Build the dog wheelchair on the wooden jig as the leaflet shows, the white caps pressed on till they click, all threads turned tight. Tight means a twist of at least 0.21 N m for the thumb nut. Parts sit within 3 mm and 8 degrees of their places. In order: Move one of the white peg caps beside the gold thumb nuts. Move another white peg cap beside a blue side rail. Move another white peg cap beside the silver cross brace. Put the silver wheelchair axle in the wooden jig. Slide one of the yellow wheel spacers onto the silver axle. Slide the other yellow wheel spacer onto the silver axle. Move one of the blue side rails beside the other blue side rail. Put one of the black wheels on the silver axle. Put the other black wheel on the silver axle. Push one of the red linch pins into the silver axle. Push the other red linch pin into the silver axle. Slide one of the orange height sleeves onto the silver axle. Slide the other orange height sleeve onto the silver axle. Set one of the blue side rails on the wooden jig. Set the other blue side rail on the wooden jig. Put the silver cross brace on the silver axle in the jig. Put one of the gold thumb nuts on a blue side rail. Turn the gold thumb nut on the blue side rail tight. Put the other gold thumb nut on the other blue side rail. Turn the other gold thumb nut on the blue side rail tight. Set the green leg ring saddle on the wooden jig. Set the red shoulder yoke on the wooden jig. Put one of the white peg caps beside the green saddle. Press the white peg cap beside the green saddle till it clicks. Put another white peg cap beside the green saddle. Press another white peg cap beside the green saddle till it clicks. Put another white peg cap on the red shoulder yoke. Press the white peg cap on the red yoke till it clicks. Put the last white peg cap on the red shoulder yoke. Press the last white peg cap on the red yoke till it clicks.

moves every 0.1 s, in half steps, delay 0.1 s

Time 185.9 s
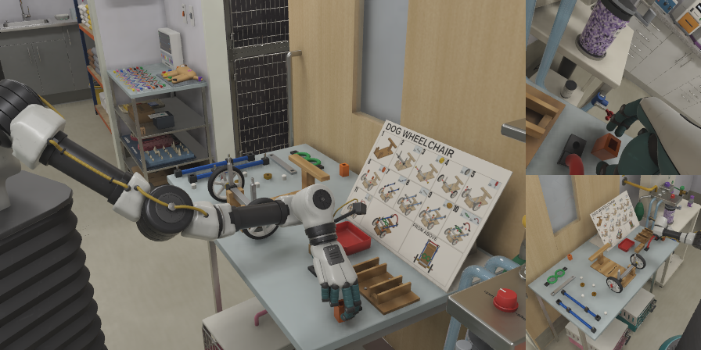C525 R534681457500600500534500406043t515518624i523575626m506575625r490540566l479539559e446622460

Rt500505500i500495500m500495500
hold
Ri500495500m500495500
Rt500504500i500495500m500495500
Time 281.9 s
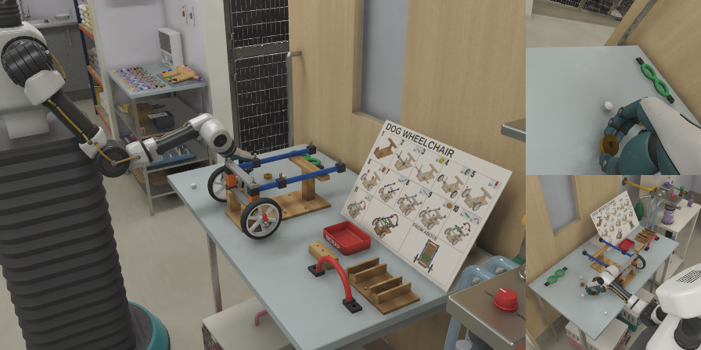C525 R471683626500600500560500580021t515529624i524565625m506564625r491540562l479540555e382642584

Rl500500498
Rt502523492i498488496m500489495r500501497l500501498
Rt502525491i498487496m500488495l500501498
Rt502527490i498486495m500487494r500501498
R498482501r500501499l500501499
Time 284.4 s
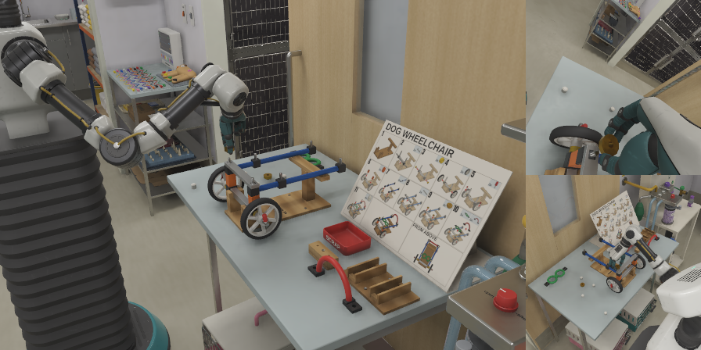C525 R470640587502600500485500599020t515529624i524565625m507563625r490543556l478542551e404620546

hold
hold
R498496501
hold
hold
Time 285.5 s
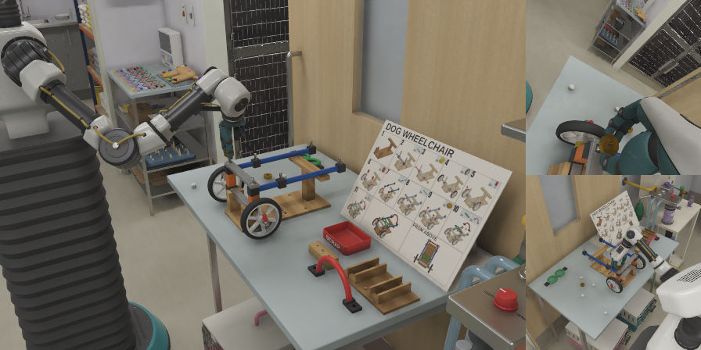C525 R469643585502600501481500598020t515529624i524565625m507563625r490543556l478542551e404620545

R496512502
R496514502
Rt504527490i498487496m499486494
R498500501
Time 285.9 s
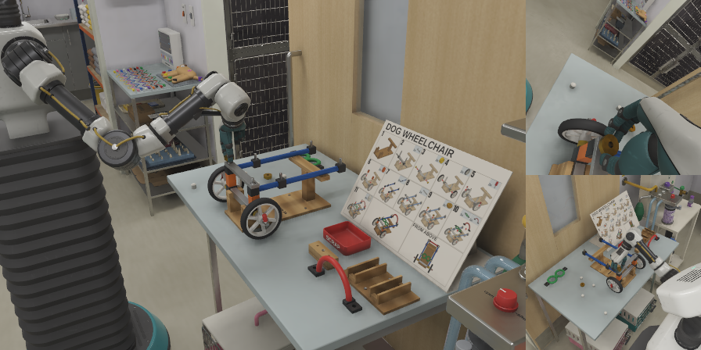C525 R469646585501600501481500598020t515529624i524565625m507563624r490543556l478542551e403621545

hold
hold
R496498502499510498500
R496498502499526498500
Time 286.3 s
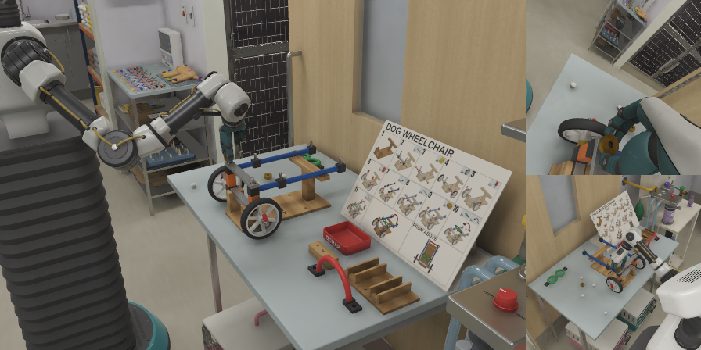C525 R469646585502600501481500598020t516529624i524565625m507563624r490543556l478542551e403621545

R496498502500552500500
R498498501500576500500
R496500502500596500500
R496500502500604500500
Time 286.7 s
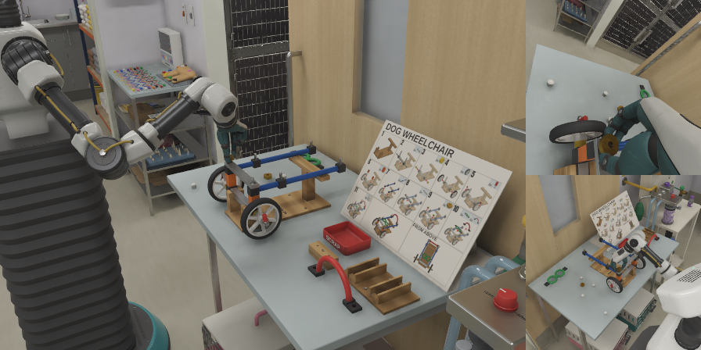C525 R469646585502600499521501598020t516529624i524565625m507563624r490543556l478542551e397623538

R497500504500608500500
R498500505499608498500
R498500505499608498500
R498500505499606498500
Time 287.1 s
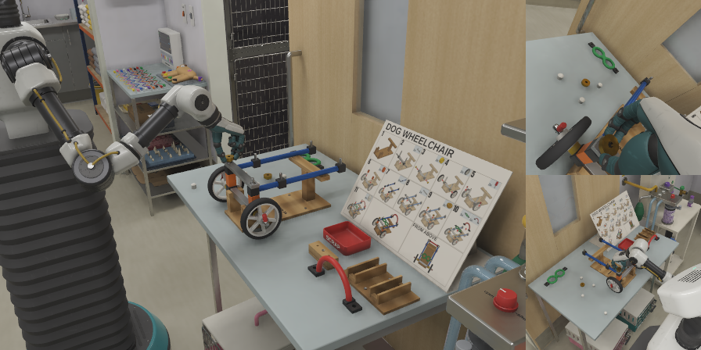C525 R469646585501600498581500558020t515529624i524565625m507563624r490543556l478542551e387631537

R498500505500606500500
R501500506500604500500
R501500506500608500500
R500500504498610501500
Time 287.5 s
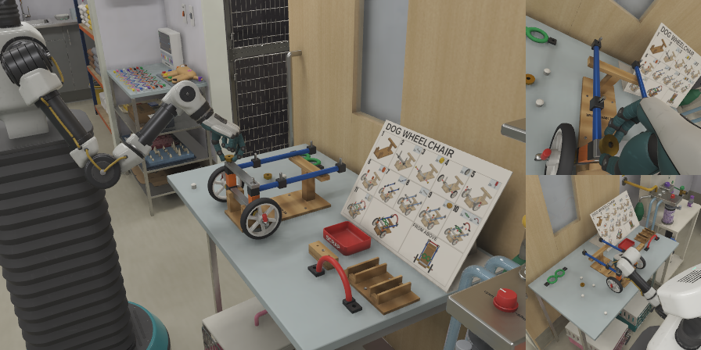C525 R469646585500600499599500489020t515529624i524565625m507563624r490543556l478542551e383642563

R498500505498608501500
R500500504498602501500
R500500504497578499500
R500498504498544501500
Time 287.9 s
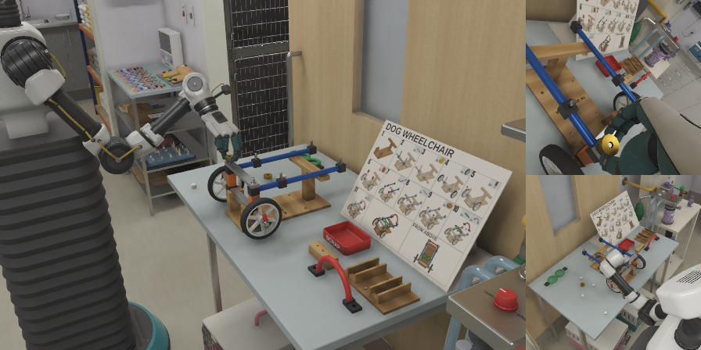C525 R469646585499600499568500427020t515529624i524565625m507563624r490543556l478542551e386640585

hold
hold
R496496502501490497500t502522492i499490497m499489495
R496494500503474496500t501509498i500496499m500496499
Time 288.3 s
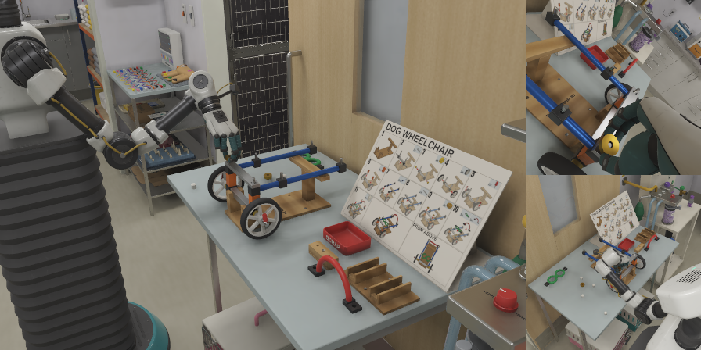C525 R469646586499600499559500419020t515529624i524565625m507563625r490543556l478542551e389638589

R496494500502446499500t500499500i500501500m500501500
R497494499502422499500t499497500i499503500m500503500
R498496501502402499500t499495500i499504500m500505500
R496496502500390500500t499493500i500507500m500507500r500498503l500500502
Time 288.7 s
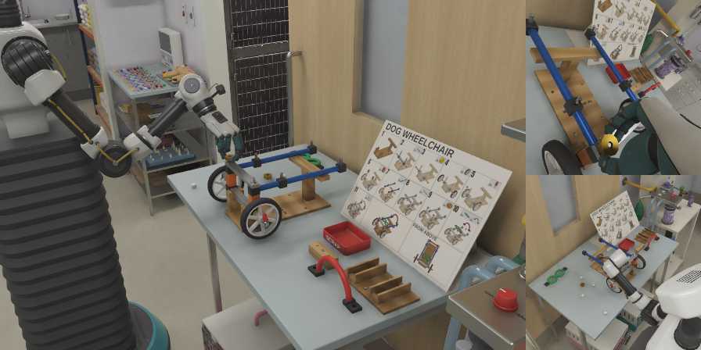C525 R469646585500600500587500450025t515526624i524568625m506566625r490543556l478542551e385642582

R496496502500388500500t500494500i500504500m500507500r500498506l500498505
R498494501502390499500t500497500m500504500r500499505l500499503
R498496501502392499500t501500500m500501500r500499503l501498505
R496496502502396499500t500501500r500500502l500500503
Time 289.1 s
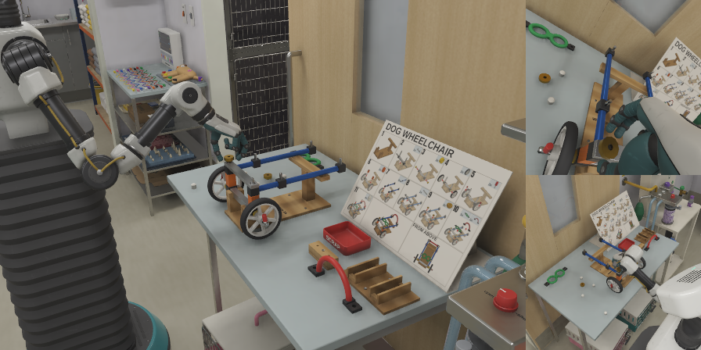C525 R469646585500600499597500525037t515520624i524572625m506573625r490541561l478541555e384640555

R496496502501396502500r500500502l500500502
R498496501501392502500r500500502l500500502
R501496502503392501500r500500502
R501496502503390501500r500500502
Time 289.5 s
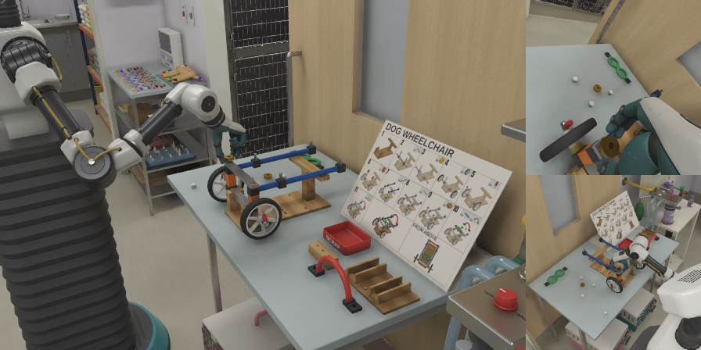C525 R469646585500600499555501584036t515521624i524572625m506572625r490541563l478540558e389628535

R501494502503392501500t500505500i500495500m500496500r500500502l501499501
R499496503503398501500
R499496503502426499500t500505500i500495500m500496500
R496496502500472500500t500504500i500496500m500496500
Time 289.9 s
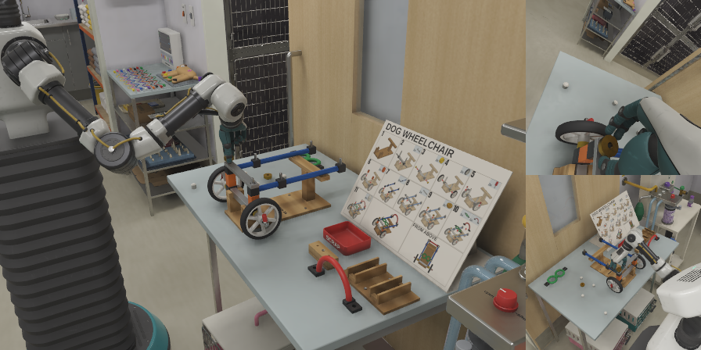C525 R469646586500600500486500599029t515525624i524568625m506569625r490540565l479539560e401622543

R496496500500522500500t500502499i500499500m500500501
R495496498500562500500t500507498i500498499m500499499r500500499l500500499
R497496499499588498500t501511497i499497499m500497499r500500497l500500497
R496496502499602498500t502512497i499496499m500496498l501500497
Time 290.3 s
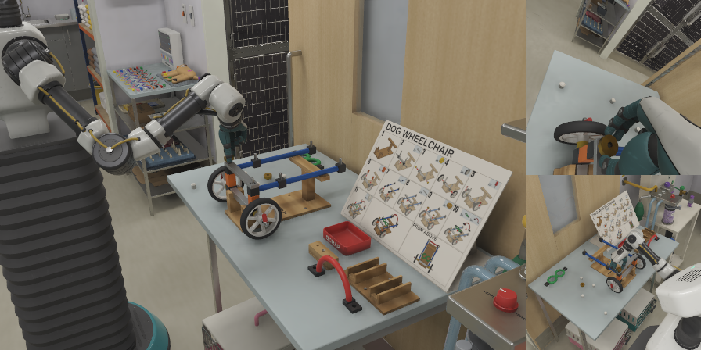C525 R469646585500600500506500600025t514527624i524566625m506567625r490540565l479539559e400622541

R498496505500608500500i499494499m500496499r500500497
R498496505500608500500t503511498i499493499r500500497l501501497
R499496507500610500500i499493498
R498496505499610498500r500500497
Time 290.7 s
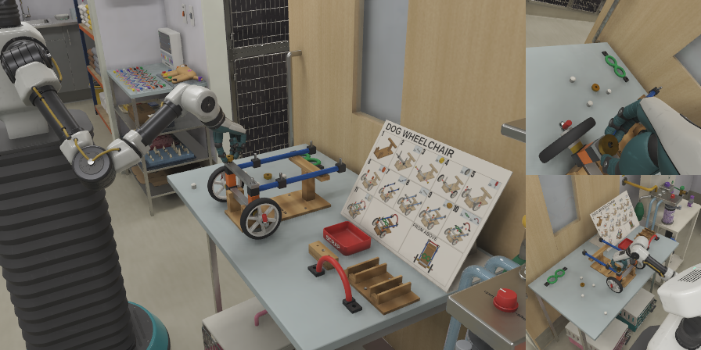C525 R469646585499600500578501562022t513528624i523565625m506565624r491540561l479540555e387631537

R500496504499608498500r500500497l500500498
R499496503499606498500
R499496503498606501500r499501498l500500498
R499498503498612501500
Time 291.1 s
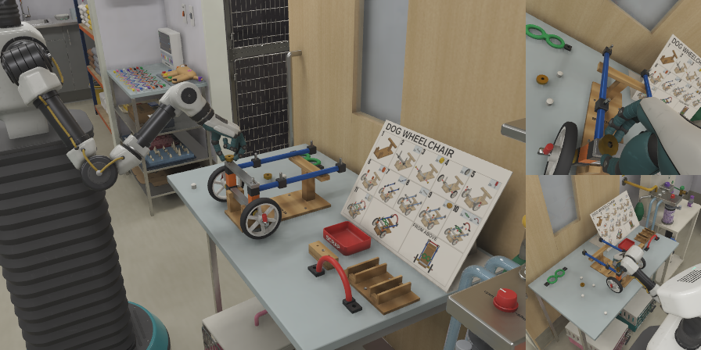C525 R469646585500600501600500503022t513529624i523566625m506565624r491540558l479540553e383641555

R499498503498614501500
R499496503496610502500r500501499l500501499
R499496503496598502500t503509498i500495499
R499496503496558502500t501504499i500498500m500499500
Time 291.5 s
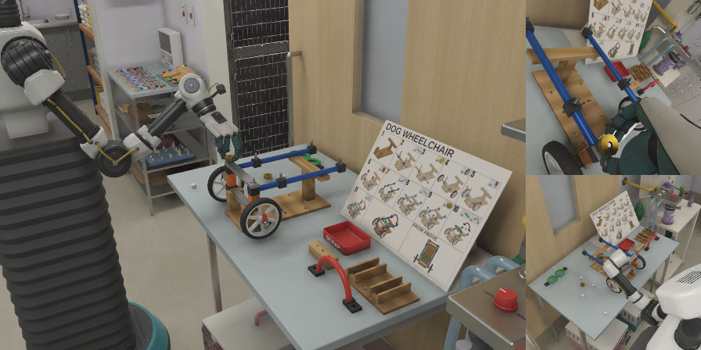C525 R469646586500600501575501433022t514528624i523565625m506565624r490541557l479541552e385642581

R498496501497510499500t500499500i500501500m500501500r500499501l500499501
R497496499498460501500t500497500i499503500m500503500
R497496499500428500500t500496500i500505500m500505500
R496498502500404500500t500497500i500504500
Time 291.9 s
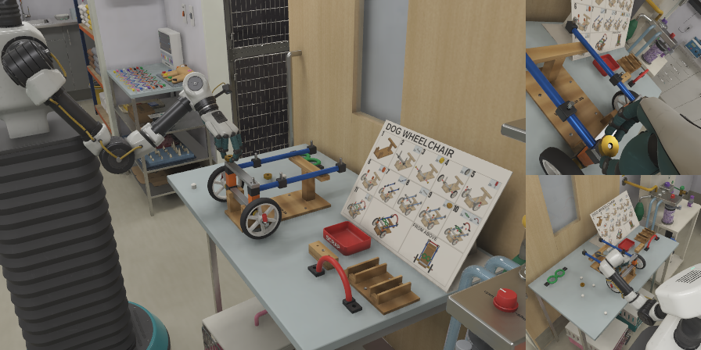C525 R469646585500600500575500434027t513525624i523567625m506567624r490541558l478540552e386640585

R496498502500392500500
R496496502500388500500
R498494501500390500500t500499500
R497496504500392500500
